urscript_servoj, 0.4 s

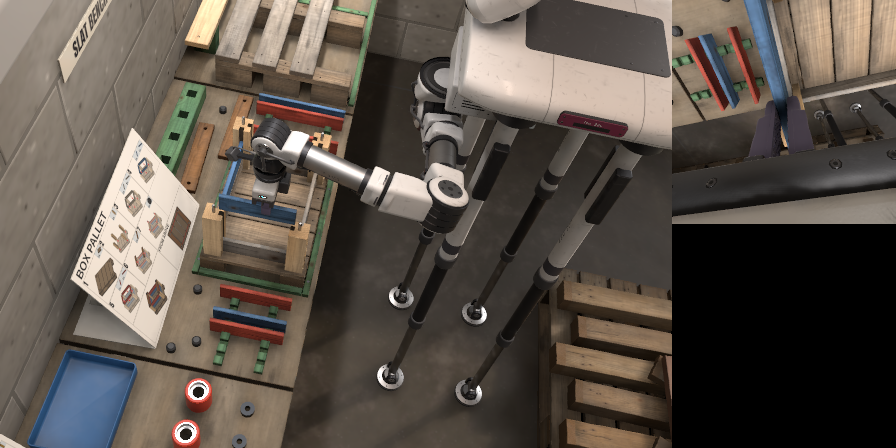R joints -99 103 79 107 75 97 -11, 576 318 277, -1 0 -100, 0 -100 0, 9. Torso joints 683. Base. Camera 413 1268 1583, 0 -59 -81, -98 -17 12
servoj([-1.7220, 1.7900, 1.3721, 1.8715, 1.3007, 1.6967, -0.1898])
rq_move(234)
set_torso([0.683])
set_base([0.000, 0.000, 0.0000])

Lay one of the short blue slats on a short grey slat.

servoj([-1.7273, 1.7485, 1.4278, 1.9041, 1.3554, 1.6502, -0.1999])
rq_move(255)
set_base([0.000, 0.000, 0.0001])
